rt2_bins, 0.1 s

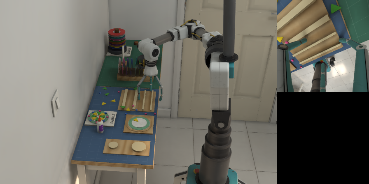R 418 -239 781, -1 8 -100, -80 -59 -4, 130, tips 0 -71 200, 63 36 199, -61 35 200. Base. Camera 109 1666 2099, 16 -81 -56, -98 -20 0

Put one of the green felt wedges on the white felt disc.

0 128 126 127 128 128 128 64 128 128 128 128 128 128 128 128 128 128 128 128
